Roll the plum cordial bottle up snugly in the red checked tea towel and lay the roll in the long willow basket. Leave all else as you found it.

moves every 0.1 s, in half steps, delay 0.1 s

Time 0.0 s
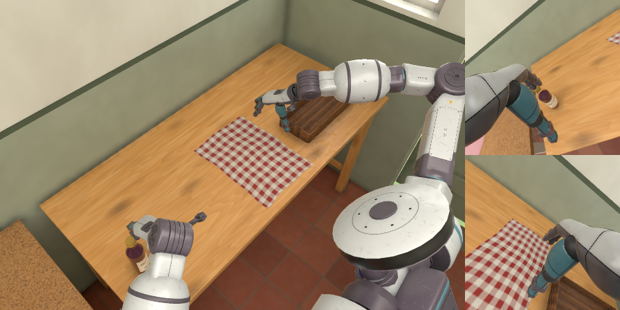C550 R537758513500600500423500563119t521486652i530630654m506630655e672693488 L444746375500600500578500437119t522514652i530370654m506370654e452745256

hold
B500499500
B499495499
B498490498
B497484496
B496479495
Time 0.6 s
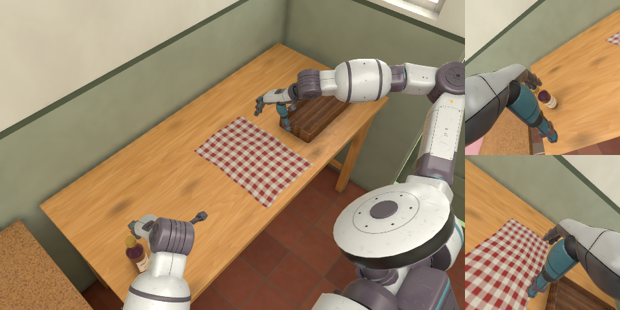C550 R539758515500600500423500564119t521486652i530630654m506630655e676693490 L446746377501600500577500437119t522514652i530370654m506370654e454745260

B495475495
B494472494
B493469493
B493467492
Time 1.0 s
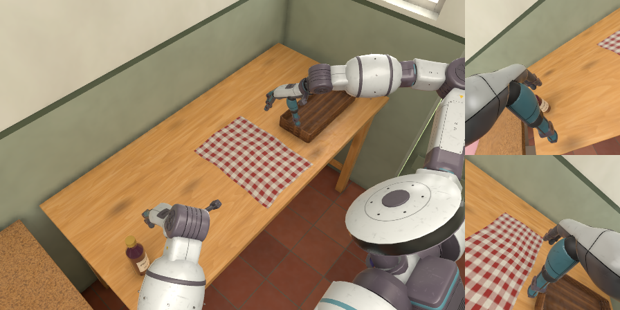C550 R552758524500600500424500565119t521486652i530630654m506630655e689693496 L456746387501600500576500435119t522514652i530370654m506370654e463745271

B493465492
B493463492
B492463492
B492463492
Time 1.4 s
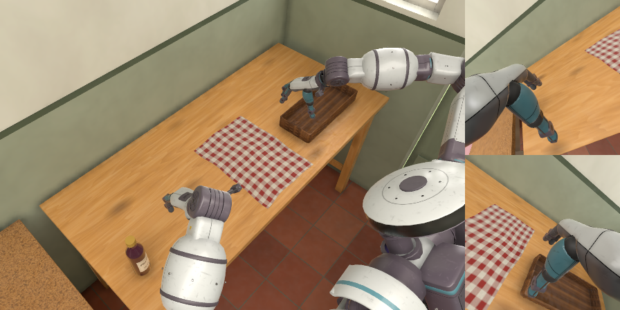C550 R569758535500600500426500567119t521486652i530630654m506630655e705693504 L470746401500600500575500433119t522514652i530370654m506370654e474745284

B493464492
B493466493
B494469493
B494472494
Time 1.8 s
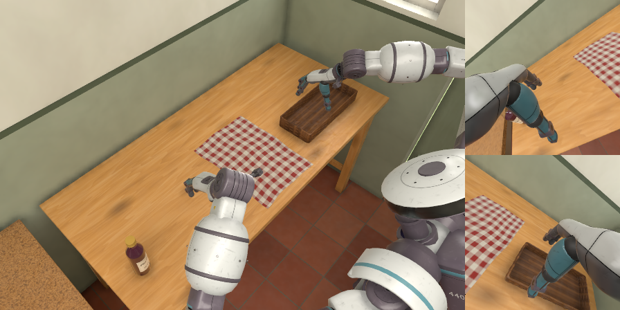C550 R586758546500600499427500568119t521486652i530630654m506630655e721693512 L484746414500600500573500432119t522514652i530370654m506370654e485745297

B495476495
B496480496
B497484496
B498489497
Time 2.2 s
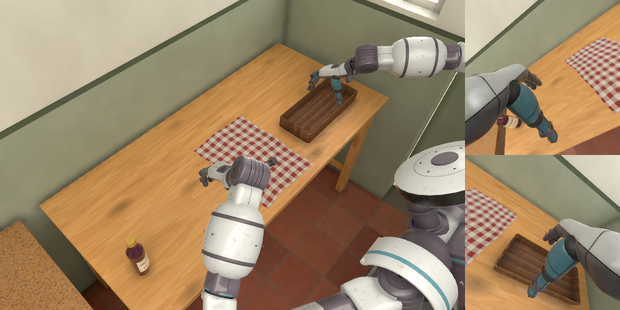C550 R597758553500600499428500569119t521486652i530630654m506630655e731693516 L493746422500600500572500431119t522514652i530370654m506370654e491745305

B499494499
hold
hold
hold
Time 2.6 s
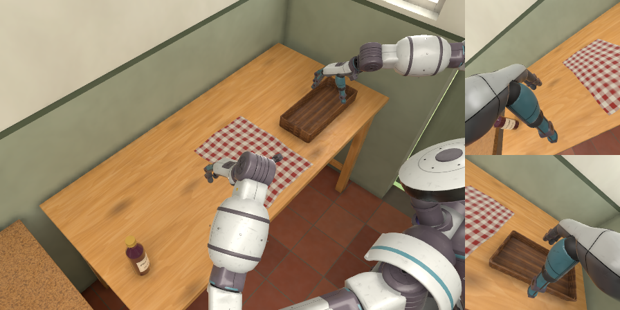C550 R600758554500600499428500570119t521486652i530630654m506630655e732693517 L495746424500600500572500430119t522514652i530370654m506370654e493745306

hold
hold
R501502496499500504500t500501501i500499501m500498500 L491504483504496498500
R501506490499498507500t500505501i500495501m500495500 L481510462511490497500
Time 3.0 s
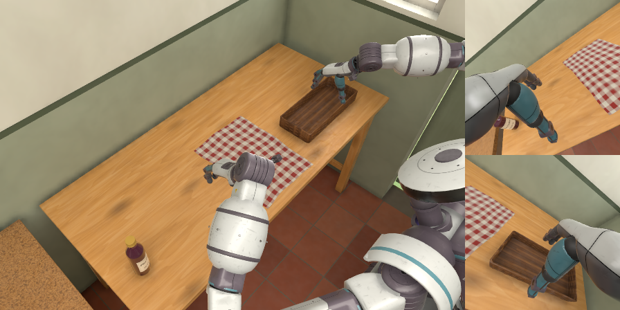C550 R599758554500600499428500570119t521486652i530630654m506630655e733694517 L495746424501600501572500431119t522514652i530370654m506370654e493745304

R501508484497496511500t500508501i500492501m500492500 L467514439520486494500
R502510480498496514500t500511501i500491500m500490500 L460518423525482494500
R504512476498496517500t500512501i500495499m500489500 L458520419527480492500
R504514476496496518500i500497498m500489500 L460520420527480492500
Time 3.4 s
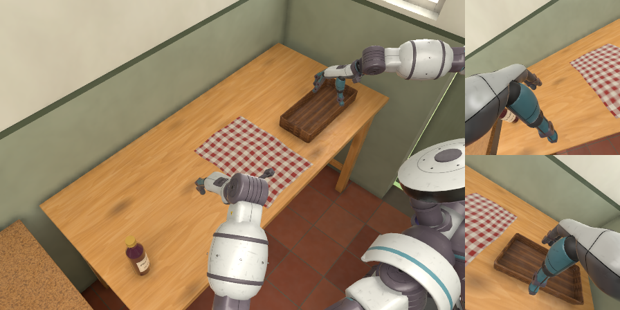C550 R599760551491600498427495568103t521496653i530617657m506620654e739702516 L488750411503599515580507440119t522514652i530370654m506370654e507741276

R502518477495496520500i500496499m500489500 L460520420525480494500
R502518477495496520500t500501498i500493499m500489500 L460522420525480494500e612428377
R502518474493496521500t500504499i500491500m500489500 L457522418528480494500
R504520473495494523500t500508500i500490500m500495500 L451524412530478492500
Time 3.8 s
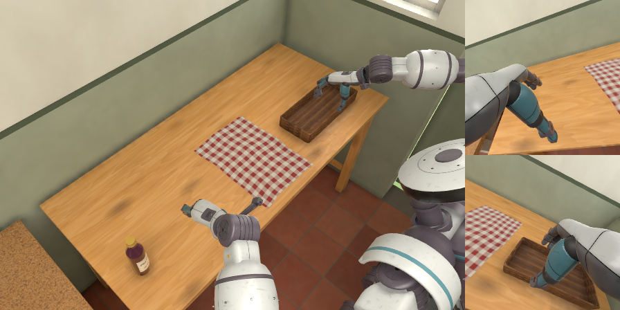C550 R599764545476597494426486566084t522503654i530610655m506606654e747715515 L480754395504594534588513454119t522514652i530370654m506370654e530726251

R504520470495494523500t500510500i500495500m500496500 L451526406531476491500
R504520470494494524500t500509500i500496500 L451526406532476492500
R502520472494494524500t500503500i500497500 L451526406531476494500
R502522472495494523500t500499500i500499500 L452528408530476492500
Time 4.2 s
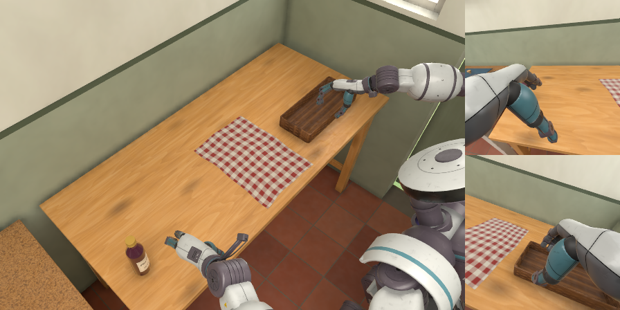C550 R599767539460591488427476564067t522514653i530603655m506600655e756731511 L469759376501584555595516473119t522514652i530370654m506370654e553715237

R502524472495494523500t500505500i500496500m500498500 L451528412530476492500e564492470
R501524470494494524500t500501500i500499500m499500500 L447530425530478492500e543510478
R502522472494496524500t500503500i500498500m500499500 L445532442530478492500e519530485
R501522473494496524500t500499500i500501500m500501500 L437534462530476492500e498556490
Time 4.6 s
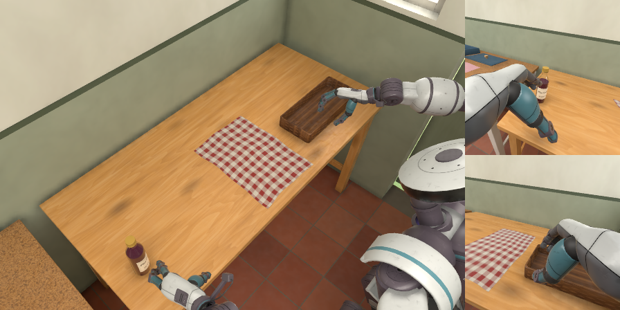C550 R599772532445582483429465562063t522516654i530600655m505599655e762746506 L459764359495569572599515492119t522514652i530370654m506370654e563716232

R501522470495494523500 L432534482530476492500e479574499
R501524470495494523500 L425536503528476491500e461582509
R501522473495494523500e516542474 L421536522528476491500e442584520
R499520477495494520500 L420534535528476494500e438582527
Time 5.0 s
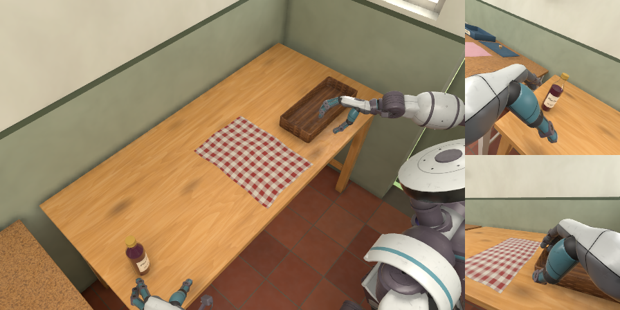C550 R599776526433571478434456561064t522515654i530600655m506600655e766758500 L443771356486553584599508512119t522514652i530370654m506370654e555732234

R500516480495496517500e508512486 L426530537524478495500e439568533
R500514486496498513500e507506490 L441524530518484495500e451552528
R500506492499498507500e504498496 L462510519513488498500e469536521
R501506496499498504500 L483506509506492500500e486520509
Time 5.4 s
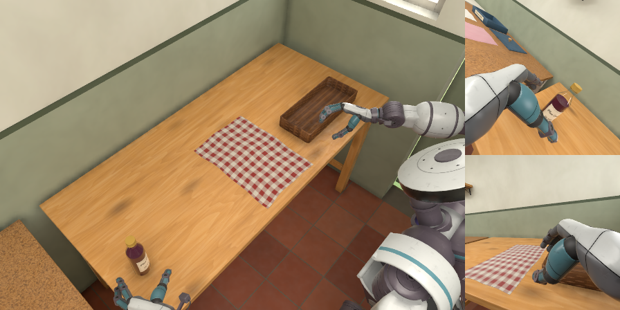C550 R599778522426562475438450560065t522515654i530600655m506600655e767761497 L429777363477539589597500525119t522514652i530370654m506370654e545743239

hold
hold
hold
hold
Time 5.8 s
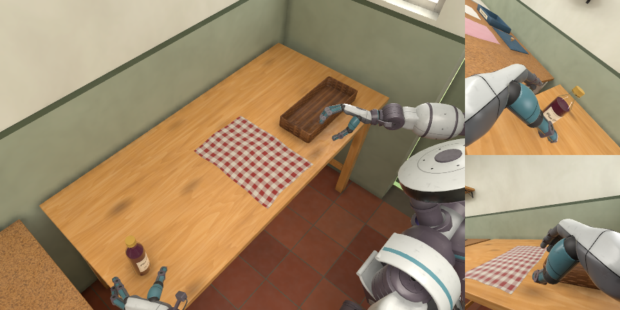C550 R599778522425561474438450560065t522515654i530600655m506600655e767760497 L428777364475538589596500527119t522514652i530370654m506370654e544743240

hold
R499502499 L499502499
hold
hold
L495506511t500499500i500501500m500501500
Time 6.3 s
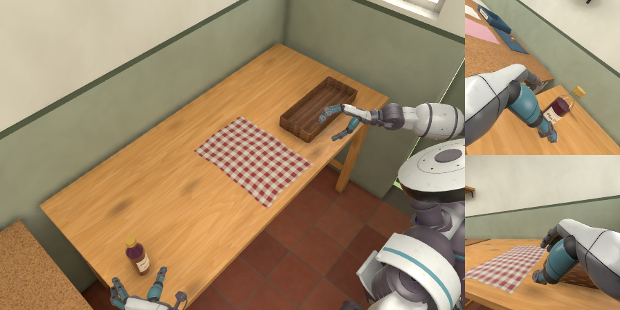C550 R599779521425561474438450560065t522515654i530600655m506600655e767761497 L428777363475538589596500527119t522514652i530370654m506370654e544744240

L491516527t500496501i500504501m500504500
L484526546t500493501i500507501m500508500
L479532557t500491501i500509501m500510500
L479532560t500490500i500510500m500510500
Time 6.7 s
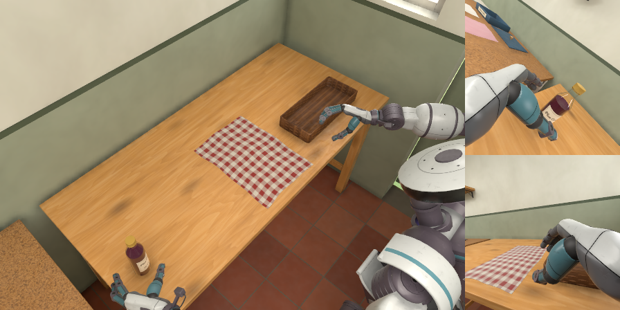C550 R599779521425561474438450560065t522515654i530600655m506600655e767761497 L425781370475538589596500527111t522508653i530377655m506376654e536745245

L483528558t500490500i500510500m500510500
L487520546t499490500i500510500m500511500
L491512533t500489500i500510500m500511500
L495506517t500489500i500510500m500511500
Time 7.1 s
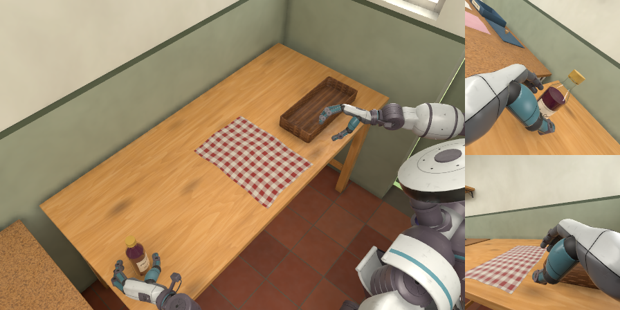C550 R599779521425561474438450560065t522515654i530600655m506600655e767761497 L421787381475538589596500527085t521495653i530390655m506390654e527744252

Lt500489500i500510500m500511500
Lt500490500i500510500m500511500
L501500499t500490500i500511500m500511500
Lt500491500i500511500m500511500
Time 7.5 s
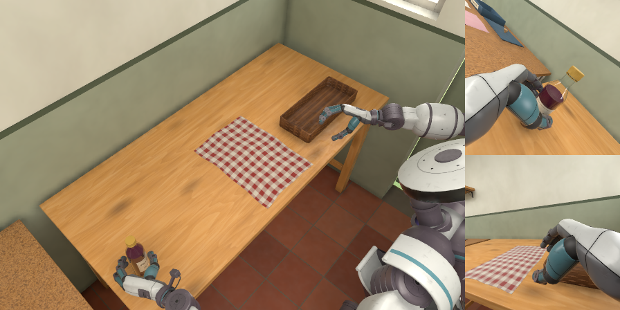C550 R599779521425561474438450560065t522515654i530600655m506600655e767761497 L421787383475538589596500527058t521482653i530403655m506404654e527744253

Lt500503500i500507500m500507500
Lt500492499i500506499m500502499
Lt501479497i500511497m500504498
Lt502469494i500515496m500506497
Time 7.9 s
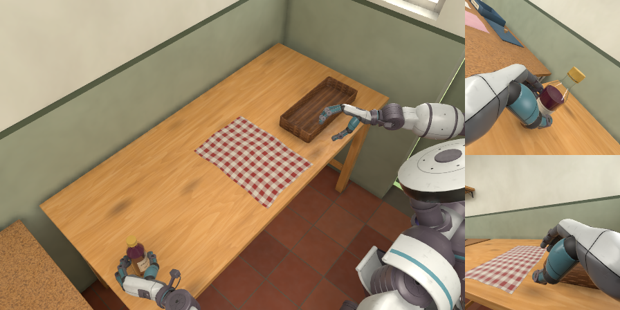C550 R599779521425561474438450560065t522515654i530600655m506600655e767761497 L421787383475538589596500527053t521482653i530408655m506408655e527744253

Lt502472494i500517496m500508497
L500496500t502471494i499520496m500511498
L500480500m500512498
L500460500
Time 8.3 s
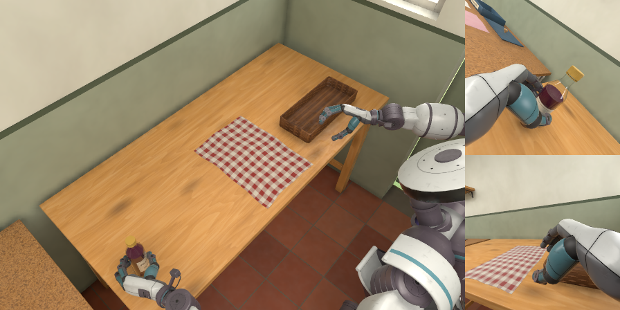C550 R599779521425561474438450560065t522515654i530600655m506600655e767761497 L421786383475538589596500527051t520479653i529408655m505407655e527744253

L501434501
L503418500
L503426500
L501448499
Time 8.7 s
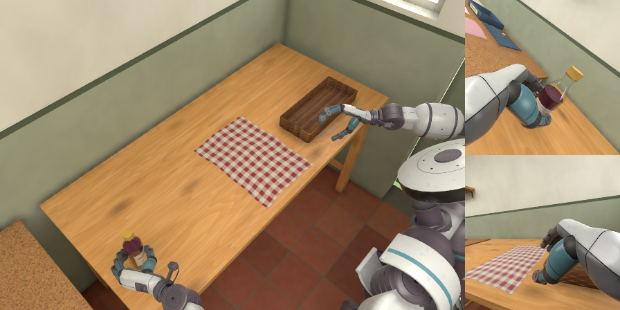C550 R599779521425561474438450560065t522515654i530600655m506600655e767760497 L421772383475538589596500527051t520479653i529408655m505407655e528742251

L501472499
hold
hold
L500498500501500501500
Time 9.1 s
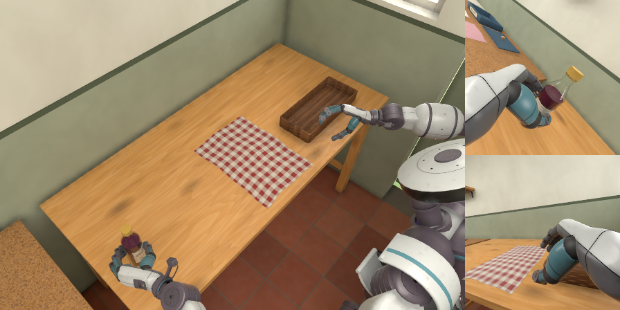C550 R599779521425561474438450560065t522515654i530600655m506600655e767761497 L421769383475538589596500527051t520479653i529408655m505407655e529742251

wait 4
L503496500
hold
Lt505471494m501511497
hold
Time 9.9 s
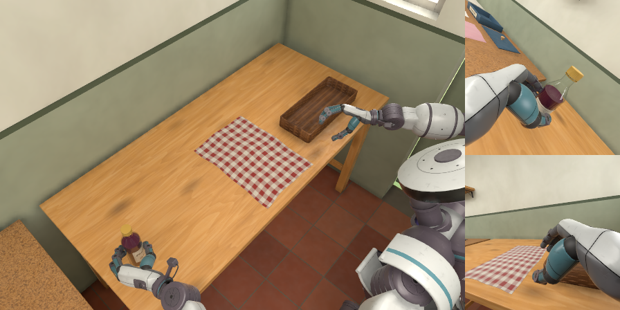C550 R599779521425561474438450560065t522515654i530600655m506600655e767761497 L421769383474537589596500527051t520479653i529408655m505407655e529742251

hold
L513490512494502500500
L526480528487506502500
L544470547480512506500
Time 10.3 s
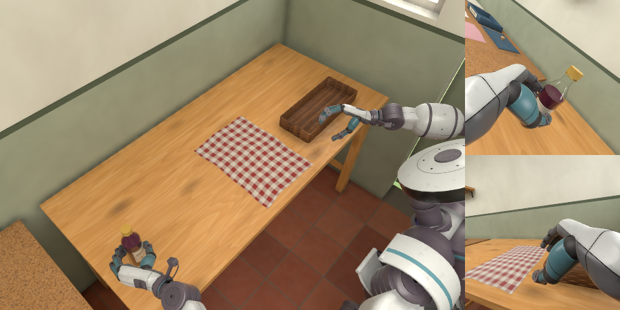C550 R598779521425561474438450560065t522515654i530600655m506600655e767761497 L423768385475540588596501526051t521479653i529408655m506408655e528741251

L555464558473514508500
L564464569469516509500
L567468572469516509500
L567476572468518508500
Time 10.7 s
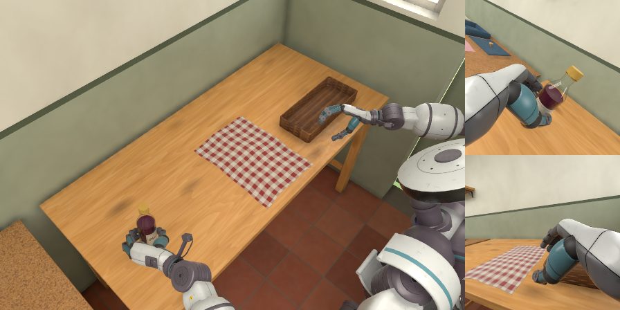C550 R599779521425561474438450560065t522515654i530600655m506600655e767761497 L434762397481556581598511515051t521479653i529408655m506408655e523739256

L567482572468518508500
L567492575468518508500
Re500502500 L568500576469518509500e452476559
L568506576469516509500
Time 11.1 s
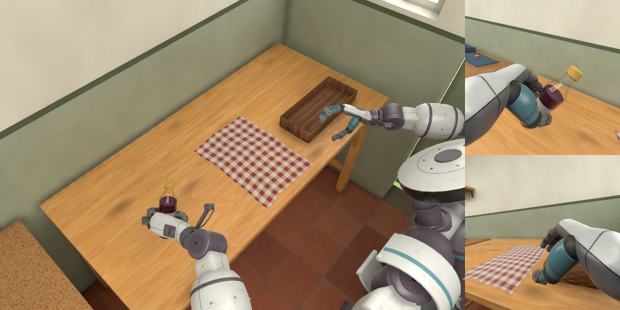C550 R599779521425561474438450560065t522515654i530600655m506600655e767761497 L449761413487573567598518499051t522479653i529408655m506408655e513735267

L574506582466518509500
L576510583466518509500
L570510577468518508500e453464587
L571510576468518508500e454456597
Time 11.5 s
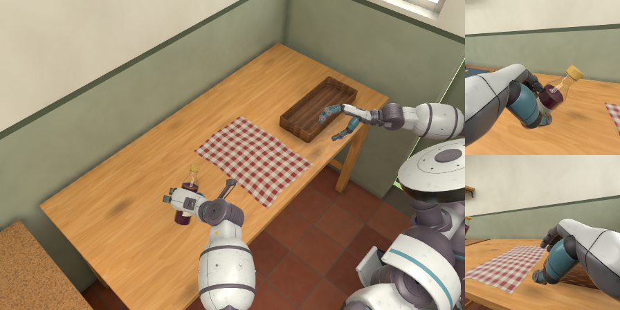C550 R599779522425561474438450560065t522515654i530600655m506600655e767761497 L464764429489586550596522482051t522479653i529408655m506408655e502728284

L570508575468516508500
L570510577468516508500
L570510577469516509500e466458620
L571510579469518509500e475450625
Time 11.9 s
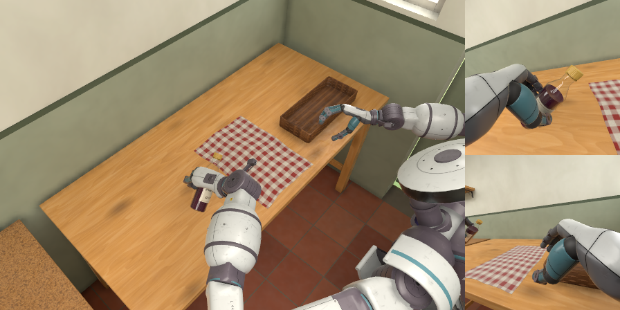C550 R599779521425561474438450560065t522515654i530600655m506600655e767761497 L478767445489595529591521465051t522479653i529408655m506408655e493719308

L573510577468518508500t501471494e482448629
L571512576466516509500e489454636
R500498500500500500500 L571508579469516509500e498460639
R501500499 L573512577469516509500e508460640
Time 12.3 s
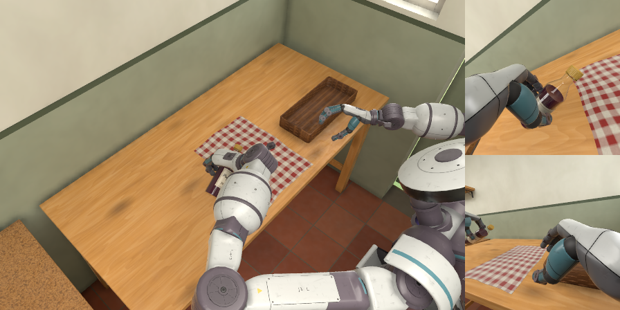C550 R599779521425561474438450560065t522515654i530600655m506600655e767761497 L495771463485599504584515448051t522479653i529408655m506408655e490709337

L573512577468516508500e515464638
L571510579468516508500e526466644
L571516576469516509500e533470636
L570526572473516508500e537482626
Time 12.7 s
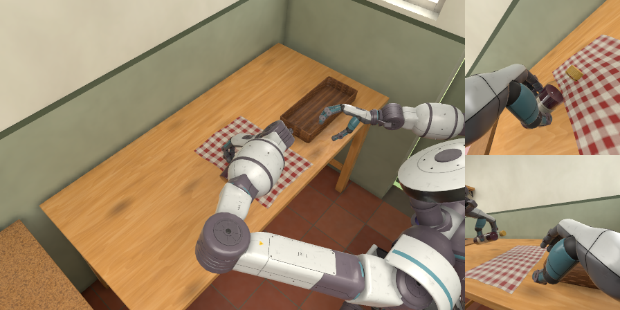C550 R599779521426561474438450560065t522515654i530600655m506600655e767761497 L508774478479597485577507437051t522479653i529408655m506408655e495702368

L564538566479512505500e535502614
L552550555487508505500e531516595
L544562544494504503500e523526574
L536564534e517532558
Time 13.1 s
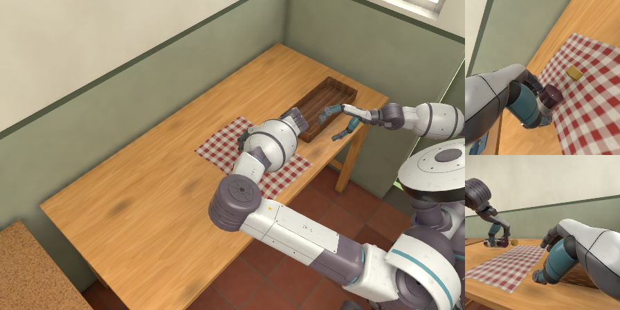C550 R599779521425561474438450560065t522515654i530600655m506600655e767761497 L520784491474593473572500430051t522479653i529408655m506408655e501705389

L530562529e512532545
L520548519e509524531
L510538510
L503528503
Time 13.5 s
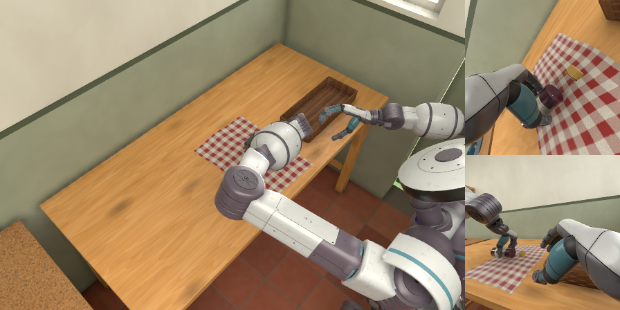C550 R599779521425561474438450560065t522515654i530600655m506600655e767761497 L526797496473593473572500430051t522479653i529408655m506408655e503711397

L503522500
L501510499t500471494i500519496
L500502500
L500502500
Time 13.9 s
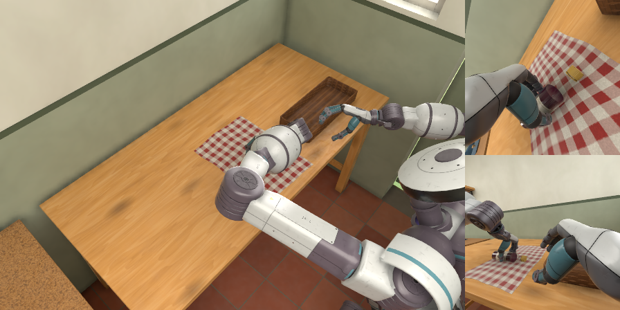C550 R599779521425561474438450560065t522515654i530600655m506600655e767761497 L526801496473593473572501430051t522479653i530408655m506408655e503713398

hold
L500504500t500478496i500515497m500508498
R494502497501500496500 L500502500t500493499i500505499m500503499
R487502493503502491500 L500500500t500501500i500499500m500499500
R480504489502504486500 L499500499
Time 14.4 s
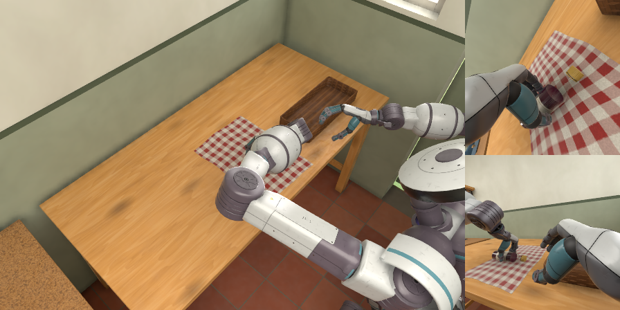C550 R598779521427563474437451560065t522515654i530600655m506600655e766762498 L526801496473593473572501430053t522481653i530408655m506408654e503713398

R477504486502504483500 Li500499500m500499500
R477502486504504484500e475476532 L500496500t500501500i500499500m500499500
R483502489504504487500e481464529 L500492500t500502500i500497500m500497500
R486504492503504489500e482470524 L500490500t500506500i500493500m500493500
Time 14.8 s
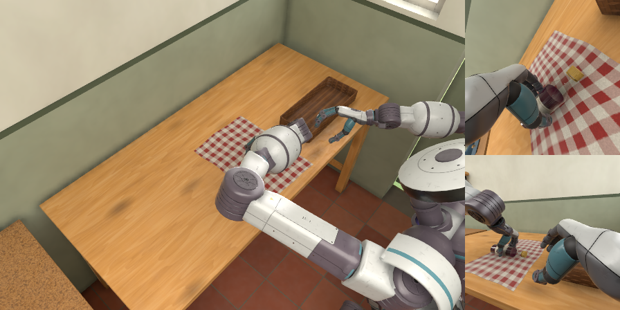C550 R594780518433571478433457561065t522515654i530600655m506600655e761758504 L526800496474593473572500430056t522482653i530405655m506406655e503713397

R486504492503502489500e479486522 L500490500t500508500i500490500m500491500
R486502492503502489500e479502519 L500488500i500492500m500492500
R486502492503504489500e476522516 L500486500t500503500m500495500
R484504490504504487500e471536516 L500482500
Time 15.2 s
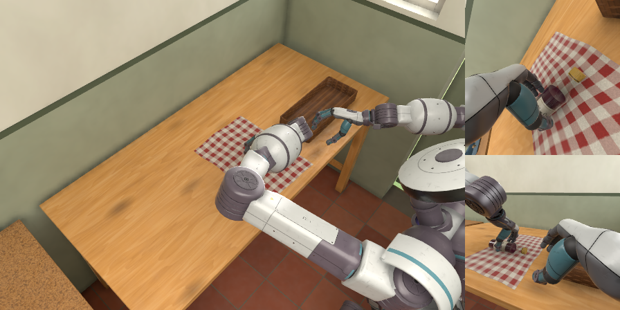C550 R591781517439577481431461562065t522515654i530600655m506600655e756758508 L526798496474593474572501430074t522490653i530396655m506396655e503712397

R481504491504502487500e465548516 L500480500t500499500
R480504489502502486500e454566517 L499476499
R474506484504504482500e433586521 L500466494
R467506480505506477500 L501456487503500497500
